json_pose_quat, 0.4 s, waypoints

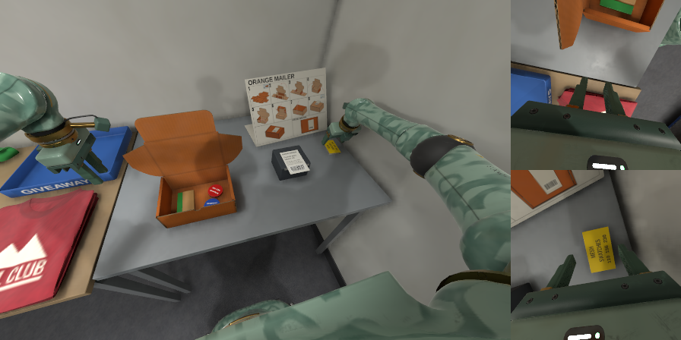R 637 -524 50, 35 -10 -93, -14 -99 5, 79. L 541 306 194, 0 2 -100, -100 2 0, 30. Base. Head -16 49. Camera 150 -21 547, 63 -18 -76, -27 -96 0
{"right": {"position": [0.637, -0.524, 0.050], "rotation": [0.037, 0.980, -0.067, 0.183], "gripper": 0.079}, "left": {"position": [0.541, 0.306, 0.194], "rotation": [0.006, -0.699, 0.715, 0.005], "gripper": 0.030}, "base": [0.000, 0.000, 0.000], "head": [-0.272, 0.858]}

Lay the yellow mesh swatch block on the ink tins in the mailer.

{"right": {"position": [0.638, -0.526, 0.018], "rotation": [0.038, 0.980, -0.073, 0.182], "gripper": 0.072}}
